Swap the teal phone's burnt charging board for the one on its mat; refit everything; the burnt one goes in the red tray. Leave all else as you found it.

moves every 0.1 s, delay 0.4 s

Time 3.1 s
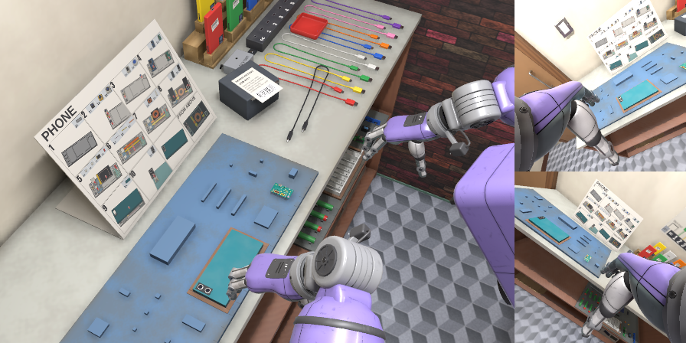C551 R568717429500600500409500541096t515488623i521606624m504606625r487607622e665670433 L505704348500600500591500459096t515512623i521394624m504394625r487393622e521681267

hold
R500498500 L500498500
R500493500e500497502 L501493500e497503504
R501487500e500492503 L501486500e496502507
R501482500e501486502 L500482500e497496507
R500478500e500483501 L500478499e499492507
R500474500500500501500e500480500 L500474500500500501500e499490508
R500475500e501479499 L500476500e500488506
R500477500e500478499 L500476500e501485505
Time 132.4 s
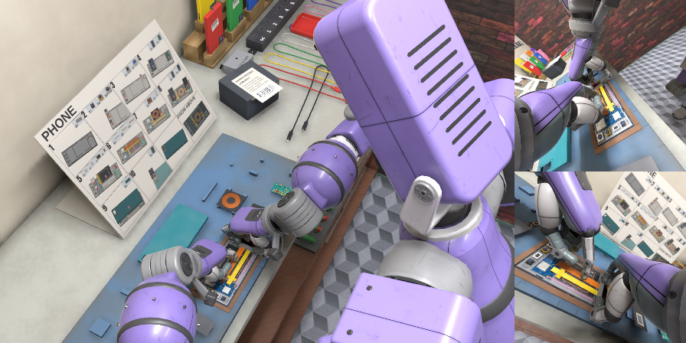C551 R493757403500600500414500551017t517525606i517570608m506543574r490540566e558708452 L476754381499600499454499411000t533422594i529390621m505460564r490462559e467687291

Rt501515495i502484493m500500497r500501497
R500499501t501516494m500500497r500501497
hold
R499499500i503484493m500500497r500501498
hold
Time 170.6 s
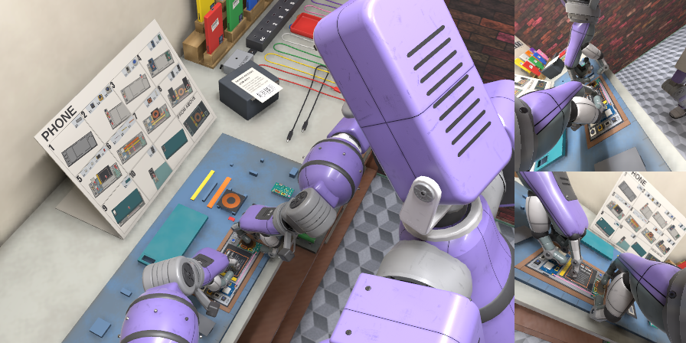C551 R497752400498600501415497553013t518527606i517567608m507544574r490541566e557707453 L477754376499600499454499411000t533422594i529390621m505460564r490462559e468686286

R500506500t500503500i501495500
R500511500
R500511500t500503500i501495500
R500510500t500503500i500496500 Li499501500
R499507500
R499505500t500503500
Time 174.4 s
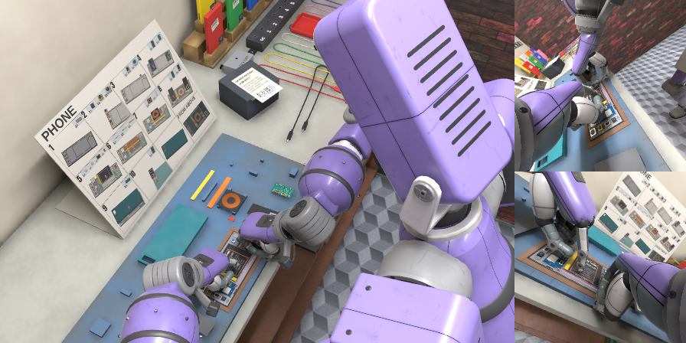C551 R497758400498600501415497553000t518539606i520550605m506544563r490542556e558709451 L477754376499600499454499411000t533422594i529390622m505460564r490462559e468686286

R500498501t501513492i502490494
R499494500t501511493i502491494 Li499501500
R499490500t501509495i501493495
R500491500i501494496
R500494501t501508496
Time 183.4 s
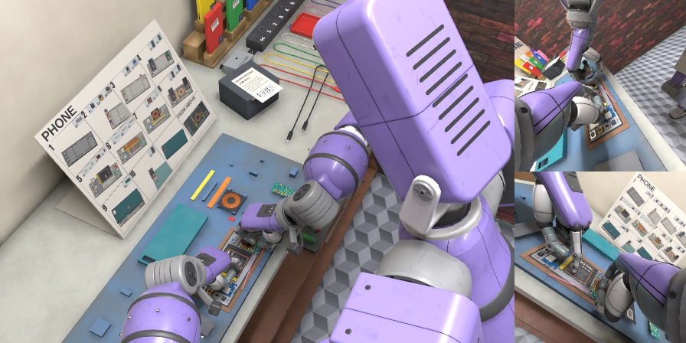C551 R498753402498600501409497542000t517536606i519557608m507544569r490540564e561704456 L479752376499600498454498411000t533422594i529391622m505460564r490462559e468686285

hold
Rm500500501
L500500500
Rt500501500
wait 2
L500502499
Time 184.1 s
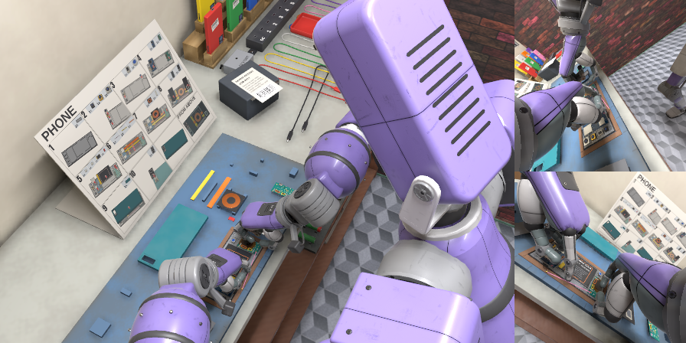C551 R498753403498600501409497541002t517535607i518560608m506544574r490540566e562704457 L483752375498600497454496411000t533422594i529390622m505460564r490462559e469685284

L501504499500501499500
L501505500
L500504500
L500503500
L500503500
L500502502
L500501504i500501500
L500501505
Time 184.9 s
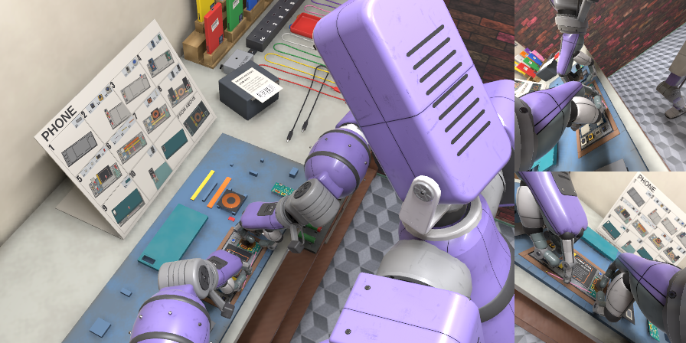C551 R498753403498600501409497541002t517535607i518560608m506544574r490540566e562704457 L483754375499600497453497412000t533422594i529390622m505460564r490462559e469686285

L500501504
L500501504i499501500
L501501504
L500501503
hold
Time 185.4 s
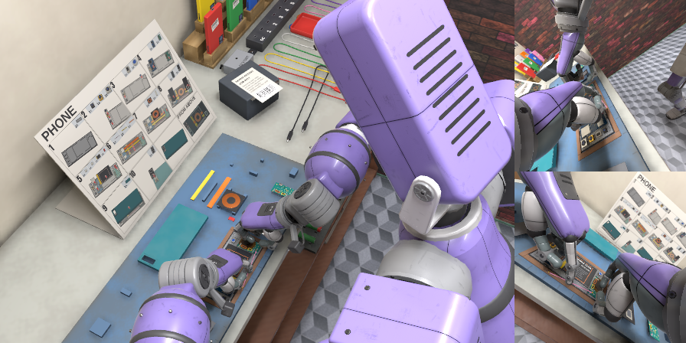C551 R498753403498600501409497541002t517535607i518560608m506544574r490540566e562704457 L483754376499600497453497412000t533422594i529390621m505460564r490462559e469687286

hold
L500502500
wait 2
R498504501
R497508501500499500500
R498509500
R500507500
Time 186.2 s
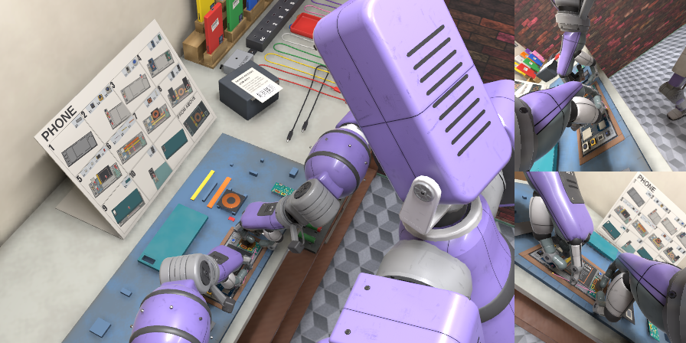C551 R498753403498600501409497541002t517535607i518560608m506544574r490540566e562704457 L483754378499600498453497412000t533422594i529390621m505460564r490462559e468687287

R500506500 L500503500
R500505500
R500504500
L499503499
R500502500t501499500
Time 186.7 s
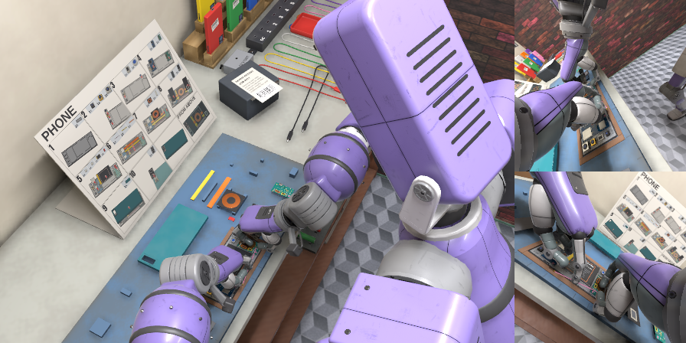C551 R497756403498600501408497540002t517535607i518560608m506544574r490540566e563705456 L483754378499600498453498412000t533422594i529390621m505460564r490462559e468687287

Rt500502499i500497499m500500499r500500499 Li500502501
R500502500500500500500t501505497i501494497m500500497r500500497
Rt501506497i501493497
Rt501505498m500500497r500500497 Li499503502
Rt500504499i500497499m500500497r500500497
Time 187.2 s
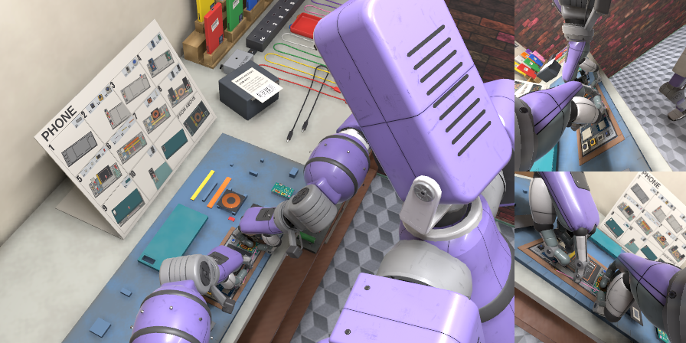C551 R497758403497600501408497540001t517535606i518560608m506544574r490540566e563705456 L484754378499600498453498412000t533422594i529389621m505460564r490462559e468688287

Ri500497499m500500497
Rt501504498i501496499m500500497r500500497 Li500501501
Rt501505498i501495498m500500497r500501497 Li500501500
Rm500500497
Rm500500497r500501497 Li499503501
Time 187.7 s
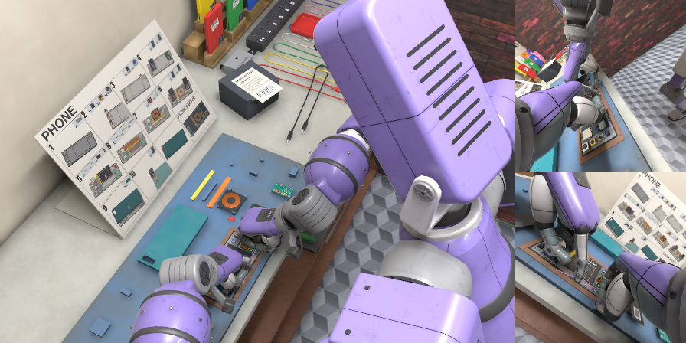C551 R497758403497600501408497540000t518539604i519554605m506544570r490540562e563706456 L483754378499600498453498412000t533422594i529389621m505460564r490462559e468688287

Rt501506497m500500497r500501498 Li499502501
Ri501495498m500501498 Li499503501
Rm500501498r500501499 L500500499i499504501
L500497499
L499494500
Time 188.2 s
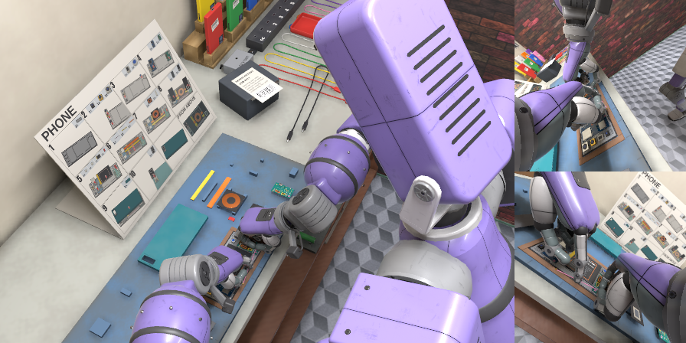C551 R497758403497600501408497540000t518540605i519554606m506544566r490541558e563706456 L483754378499600498453498412000t533422594i529389621m505460564r490462559e468688287

L498491500
R500500500 L491487498i501499499
L484486496i501498499
R500499500 L481489495
R500498500 L482494494e499492496
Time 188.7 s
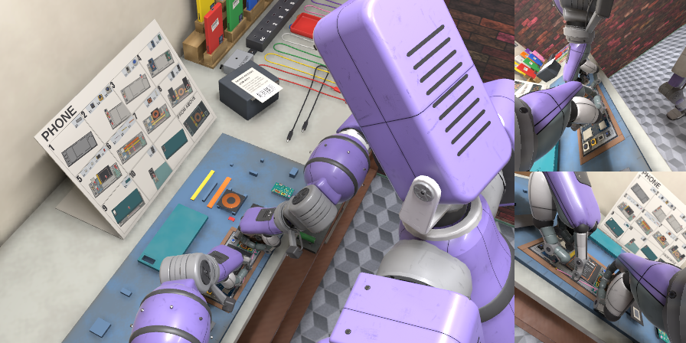C551 R497758403497600501408497540000t518540605i520553606m506545563r490543556e563706456 L484753377499600497453497412000t533422594i528392622m505460564r490462559e468687287

R500497500e498496502 L490498496
R500496500
R500494500 L500500500
R500492500
R500492500
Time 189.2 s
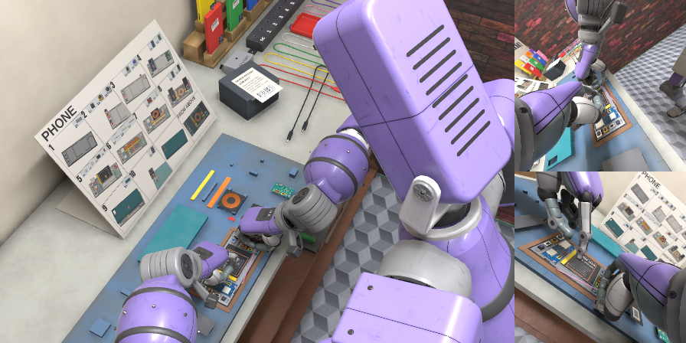C551 R497757403497600501408497540000t518540605i520553606m506545563r490543556e563705456 L476747375499600497453497412000t533422594i529391621m505460564r490462559e468683285

R500494500
hold
hold
R500500500
hold
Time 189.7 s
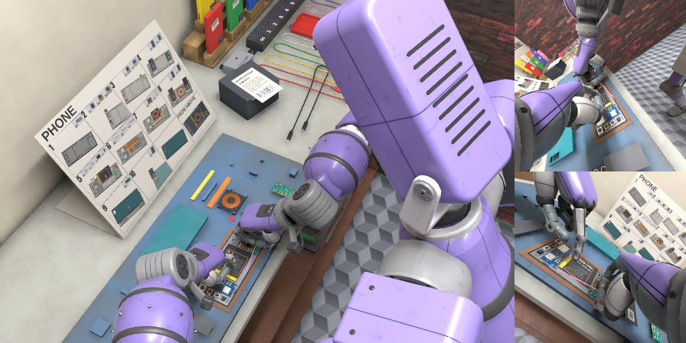C551 R497754403497600501408497540000t518540605i520553606m506545563r490543556e562704457 L475747375499600497453497412000t533422594i529391621m505460564r490462559e468682285

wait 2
R505496510500501500500 L502507502
R511492521500502500500 L504513503
R516493531499503500500 L505512503
R519497538499504500500e538478519 L504508502
R519500541500504500500e540475517 L502505501
R517500543500504500500e540475513 L500504500
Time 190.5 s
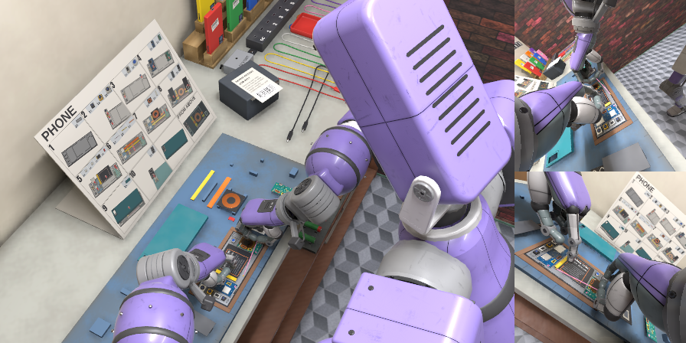C551 R499752406497600501409497541000t518540605i520553606m506545563r490543556e563703458 L476749375499600497453497412000t533422594i529391621m505460564r490462559e468683285

R507500543499504500500e532478509
R497500545500504501500e523481506 L500501500
R491500545500504501500
R491502544500503500500
R495509536500503500500
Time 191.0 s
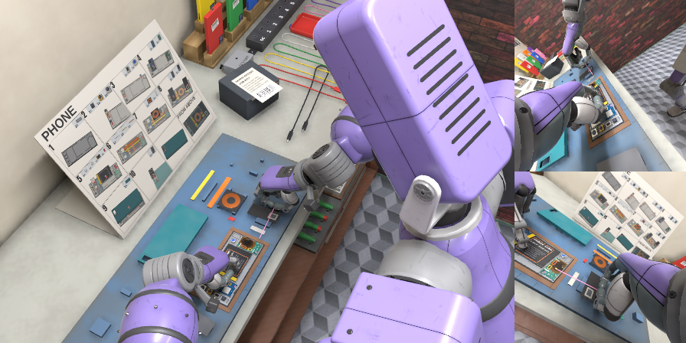C551 R508751427497600501412497548000t518540605i520553606m506545563r490543556e584691467 L477752376499600497453497412000t533422594i529391621m505460564r490462559e468685287

R499514527
R502514518500502500500
R503510510
R501508504
R500507501
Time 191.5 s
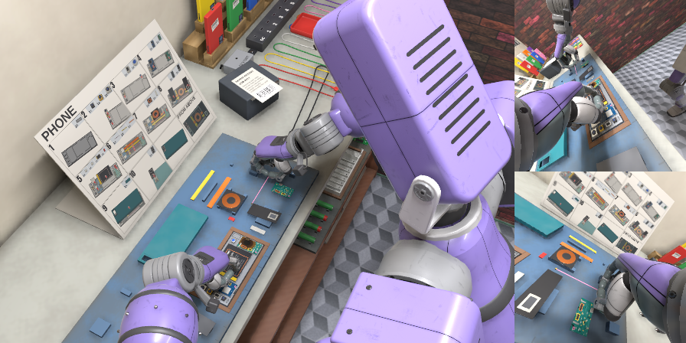C551 R505752448497600500415497553000t518540605i520553606m506545563r490543556e592684469 L477753376499600497453497412000t533422594i529391621m505460564r490462559e468685287

R500505500
R500503500
R500502499
hold
R500501500
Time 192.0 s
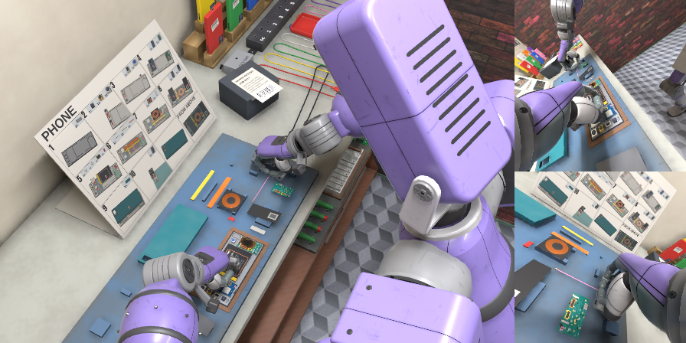C551 R505758454497600500416497554000t518540605i520553606m506545563r490543556e593684468 L477753376499600497453497412000t533422594i529391621m505460564r490462559e468685287

hold
hold
Rt500503499i500497499
Rt500499500i500499500
Ri500501500
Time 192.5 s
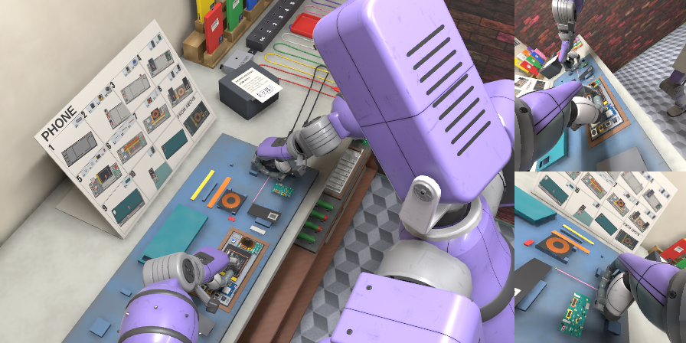C551 R505759454497600500416497554000t518540605i520553606m506545563r490543556e593685468 L477753376499600497453497412000t533422594i529391621m505460564r490462559e468685287

Rt500498500i500502500
Rt500497500i500503500
Rt500496500i500504500
Rt500493502i499508501m500499504r500499504
Rt500494501m500498507r500499505
Rt499495502i498504501m500498508r500499506
Rt499496502i499501501m500500506r500499505
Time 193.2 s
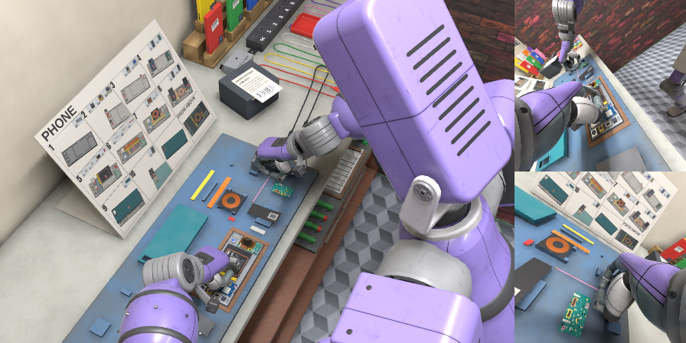C551 R505759454497600500416497554000t518538605i520555606m506545563r490543556e593685468 L477753376499600497453497412000t533422594i529391621m505460564r490462559e468685287

Rm500501505r500499505
Rt500497501m500500502
R501500500t499497501m500500502
R501499500i499501500
R500496500t499498501m500501501
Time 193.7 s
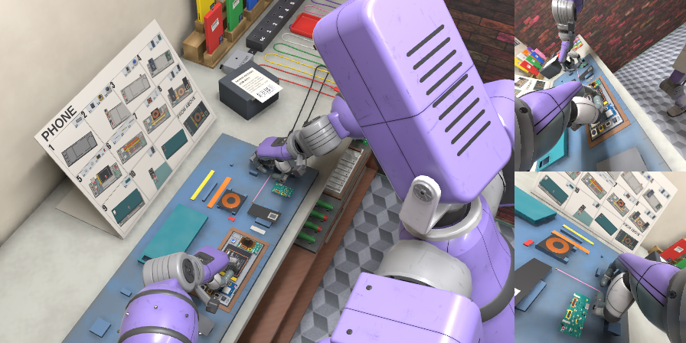C551 R505759454497600500416497554005t518532606i518562607m506542571r490541562e593685468 L477753376499600497453497412000t533422594i529391621m505460564r490462559e468685287

R500492500
R499488495t500501500
R496483487t501502500
R492483475t501502499
R489488463i500499500e476508499
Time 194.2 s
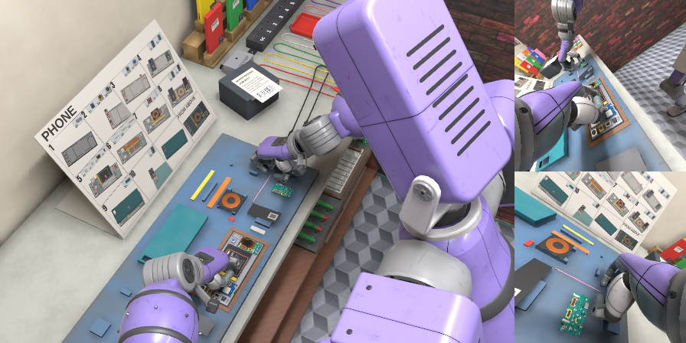C551 R505758454497600500416497554008t517529607i518563608m506543574r490540566e593685468 L477753376499600497453497412000t533422594i529391621m505460564r490462559e468685287

R487494455501499500500e468514497
R486498453e463520493
R487500453e461523489
R487500452500499500500e459523485
R488501456e462521483
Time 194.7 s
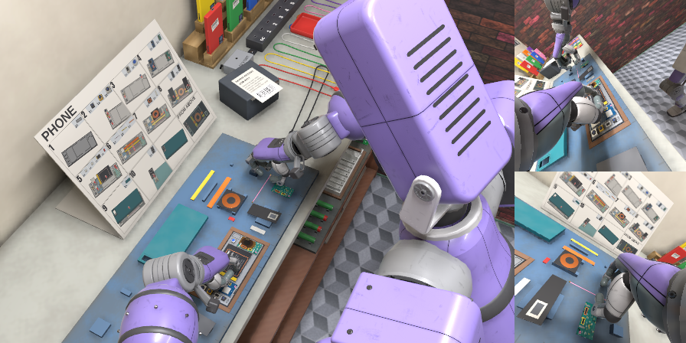C551 R503751446497600500416497554007t517531607i518563608m506544574r490540566e588686468 L477752376499600497453496412000t533422594i529391621m505460564r490462559e468685287

R489503461
R492504471501500499500
R495504481
R497503489500499500500
hold
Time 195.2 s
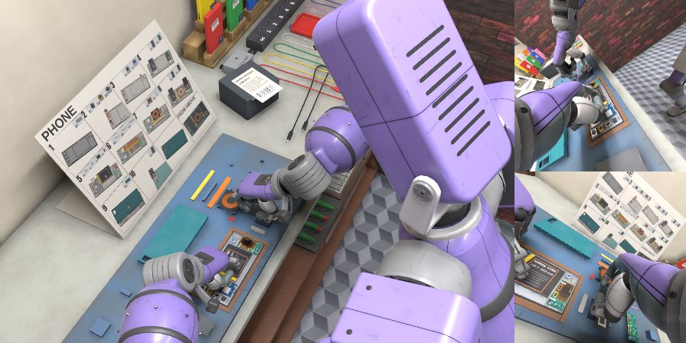C551 R495750418496600501415496553007t518531606i518562608m506544574r490540566e567697462 L477753376499600497453496412000t533422594i529391621m505460564r490462559e468685287

hold
hold
hold
hold
R500506500i500499499
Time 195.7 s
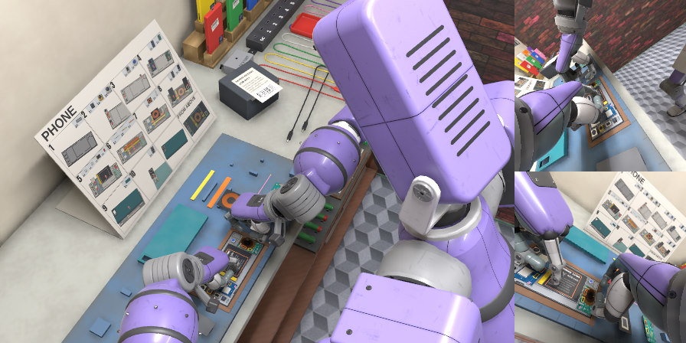C551 R493752408497600502415497552007t518531606i518562608m506544574r490540566e559702457 L477752376499600497453497412000t533422594i529391621m505460564r490462559e468685287

R501511500t500503499i501496498m500500499r500500499
R501511500t500501500i500499500m500500501r500500501
R500509500t500503499i500497499m500500499r500500499
R500507500t500500501i500501501m500500501r500500501
R500505500
R500503500
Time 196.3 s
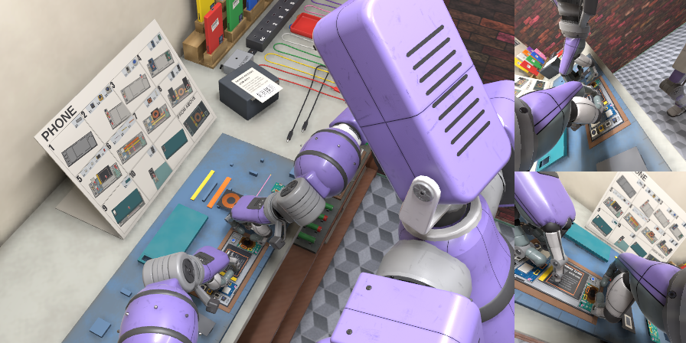C551 R493755408497600502415497552005t518532606i518561607m506544573r490540565e560703456 L477753376499600497453497412000t533422594i529391621m505460564r490462559e468685287

R500502500
hold
hold
Rt500504500i500495500
R499501500
hold
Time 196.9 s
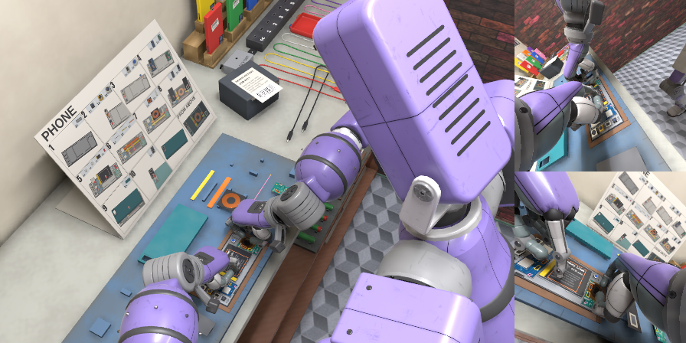C551 R493758408497600502415497552004t518533606i518561608m506543574r490540566e561705456 L477753376499600497453497412000t533422594i529391621m505460564r490462559e468685287

Ri501496501
Rt500497501i500496501
Rt500497500i500500501
Rt500501499i500499499m500500499r500500499
Rt501504498i501497498m500500497r500500497
Rt501505497i501496497
Rm500500497r500500497
Rt500506498i500494497m500500497r500500497
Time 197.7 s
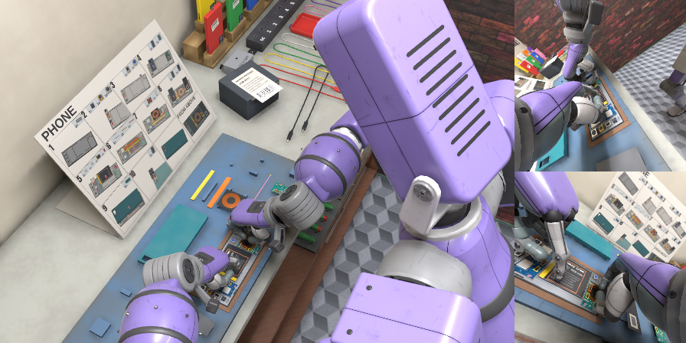C551 R492758408497600502415496552000t518534606i519555608m506543574r490540566e560705456 L477753376499600497453497412000t533422594i529391621m505460564r490462559e468685287

Rm500500497
Ri501494498m500500497r500500497
R500500500i501494497m500500497r500501497
R500499500
R500498500m500500497r500501497e498496501
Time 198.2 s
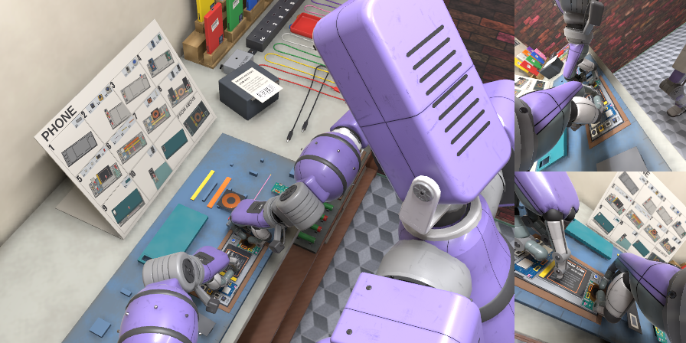C551 R492758408497600502415496552000t518536605i519555607m506544570r490541562e560705456 L477753376499600497453497412000t533422594i529391621m505460564r490462559e468685287

hold
R500499500
Rm500501498r500501499
R500499500
hold
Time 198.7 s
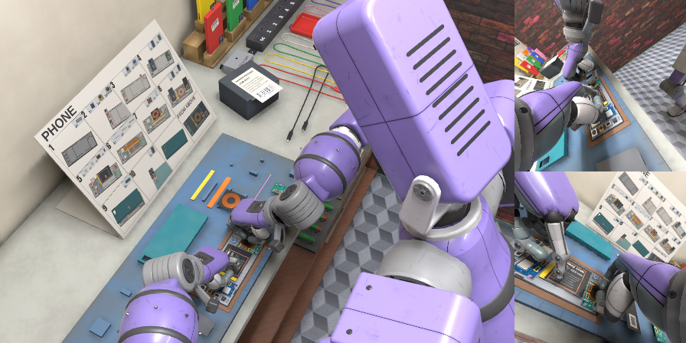C551 R492757408497600502415497552000t517536606i519555608m507544566r490542557e560704456 L477752376499600497453497412000t533422594i529391621m505460564r490462559e468685287

hold
hold
R500499500
R500497500
R500494500
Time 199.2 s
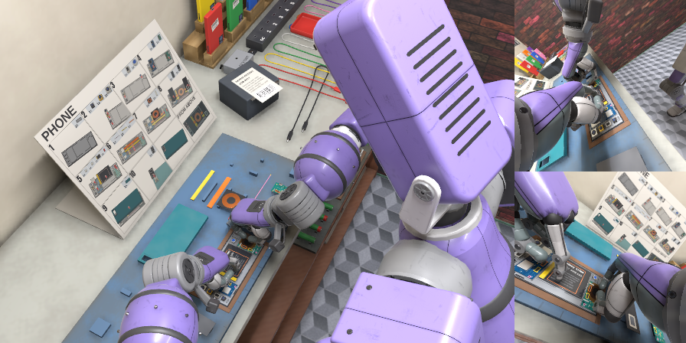C551 R492757408497600502415497552000t517536606i519555608m507545563r490543556e560704456 L477753376499600497453497412000t533422594i529391621m505460564r490462559e468685287

R500492500
R500492500
R500493501
hold
R500499500
hold
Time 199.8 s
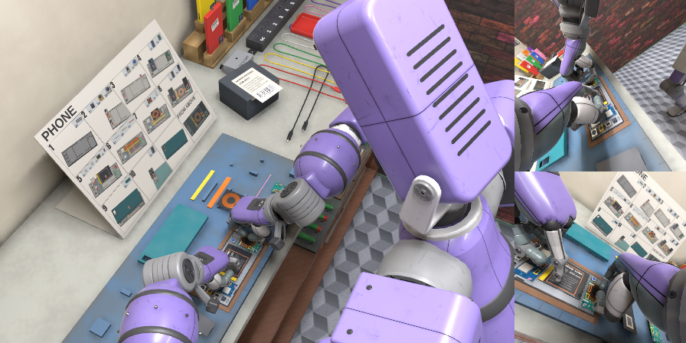C551 R493755408497600502415497552000t517536606i519555608m507545563r490543556e560703456 L477753376499600497453497412000t533422594i529391621m505460564r490462559e468685287

hold
R500487500 L500486500
R500473500 L500471500
R500461500e490484505 L500458500
R500457500e487481505 L500453500
R500467500e490485503 L500463500
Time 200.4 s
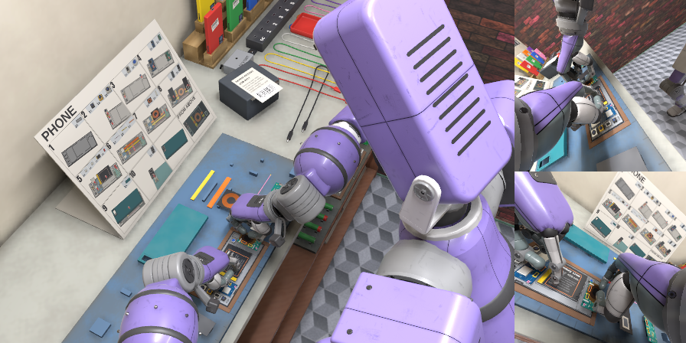C551 R493753408497600502415497552000t517536606i519555608m507545563r490543556e559702456 L477753376499600497453497412000t533422594i529391621m505460564r490462559e468685287

R500482500 L500480500
R500492500 L500491501
R500498500
hold
hold
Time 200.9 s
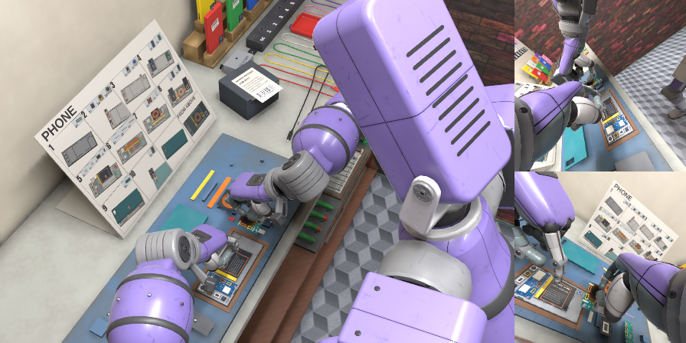C551 R493735408497600502415496552000t517536606i519555608m507545563r490543556e555695459 L477733376498600497453497412000t533422594i529391621m505460564r490462559e467677284

hold
B500498500
B500495500
B500492500
B500489500
B500485501
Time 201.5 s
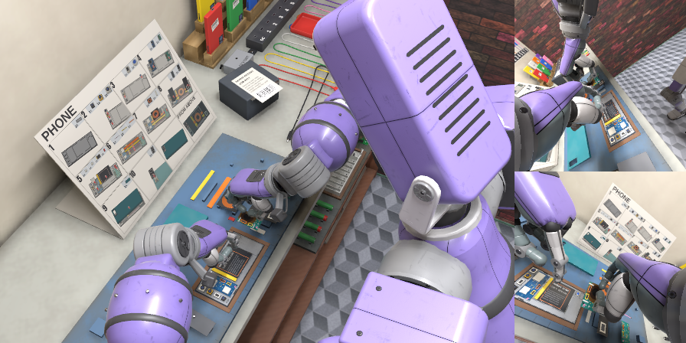C551 R493732408497600502415497552000t517536606i519555608m507545563r490543556e555694459 L477730376499600497453497412000t533422594i529391621m505460564r490462559e466676285

B500482501
B500480500
B500477500
B500474501
B501471501
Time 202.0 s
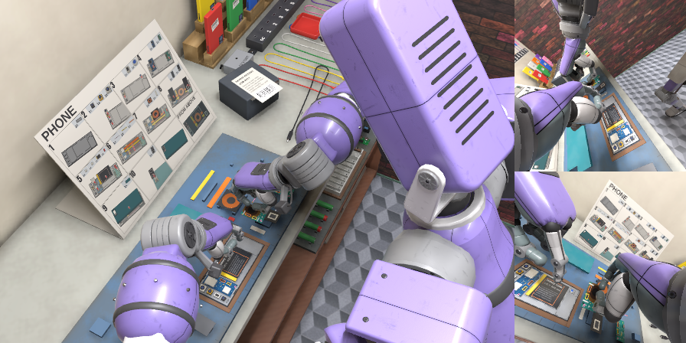C551 R495732413497600502415497552000t517536606i519555608m507545563r490543556e557694463 L479730381499600497453497412000t533422594i529391621m505460564r490462559e469676289

B501469501
B500468500
B500466500
B500465501
B500464501
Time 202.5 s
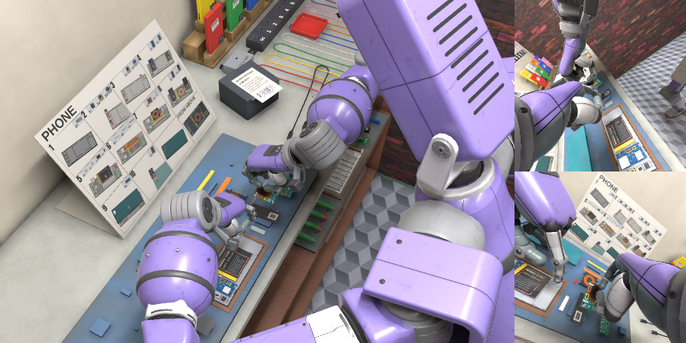C551 R501732424497600502415497552000t517536606i519555608m507545563r490543556e563694475 L485730392499600497454497411000t533422594i529391621m505460564r490462559e475676301

B500463501
B500462501
B501462501
B501462501
B500462501
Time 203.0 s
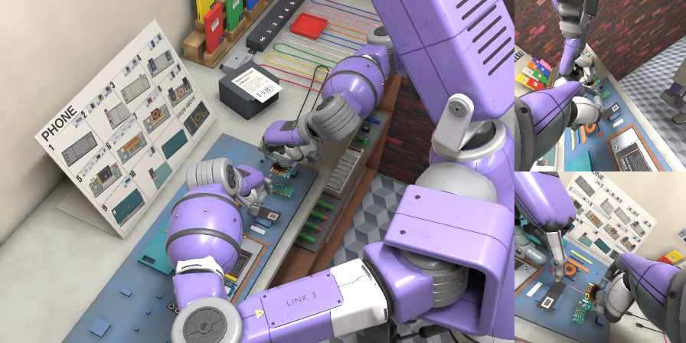C551 R510732443497600502414497552000t517536606i519555608m507545563r490543556e571694492 L495730411499600497454497411000t533422594i529391621m505460564r490462559e484676317

B500463501
B500463501
B500464501
B500465501
B500468500
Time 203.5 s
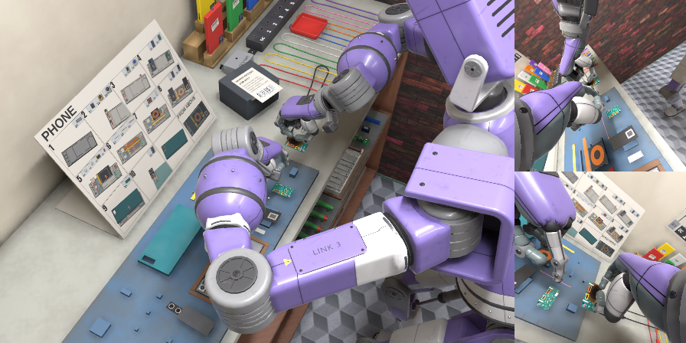C551 R520732462497600502414497551000t517536606i519555608m507545563r490543556e580694511 L504730430499600497454497411000t533422594i529391621m505460564r490462559e494676336

B501470500
B501472501
B500474501
B500476501
B500479500
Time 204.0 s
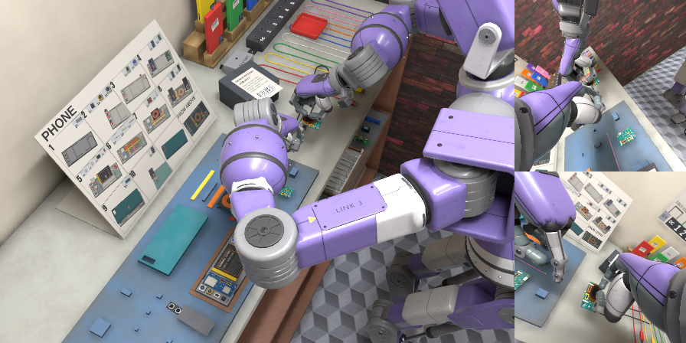C551 R527732477497600502414497551000t517536606i519555608m507545563r490543556e589694528 L512730445499600497454496411000t533422594i529391621m505460564r490462559e503676353

Rt501506496i501495497 B500482500
B500485500
B500488501
B500492500
B500495500
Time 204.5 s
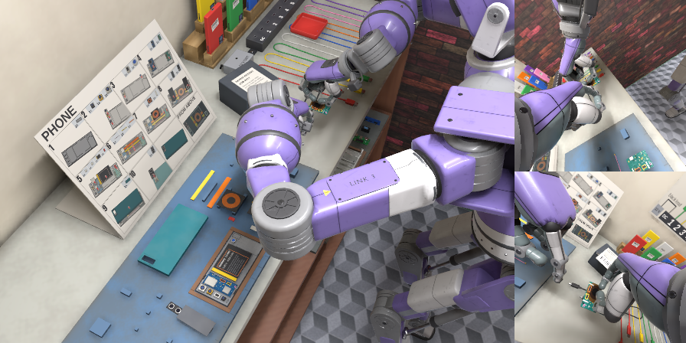C551 R534732490497600502414497551000t517536606i519555608m507545563r490543556e594694541 L518730458499600497455496411000t533422594i529391621m505460564r490462559e509676365

hold
hold
hold
R506500512
R512500526
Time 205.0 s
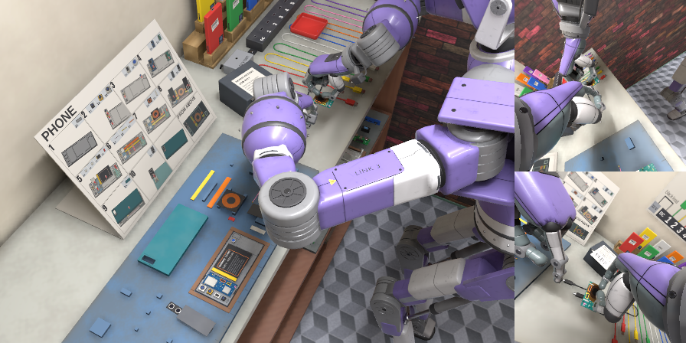C551 R536732495497600502414497551000t518536606i519555608m507545563r490543556e597694546 L520730463499600497455496411000t533422594i529391621m505460564r490462559e511676371

R517500538
R519500546
R519500550e557474518
R519500550e556472513
R518500549e552475506
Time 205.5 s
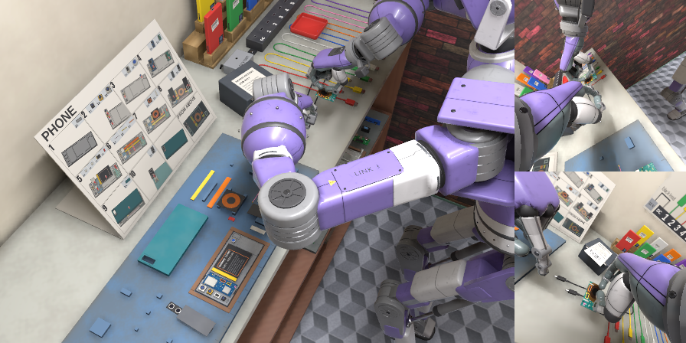C551 R539732502497600502414497551000t518536606i519555608m507545563r490543556e603693550 L520730462499600497455497411000t533422594i529391621m505460564r490462559e511676370

R517500550e549475502
R517500550
R516500550
R516500550
R515500550500501500500
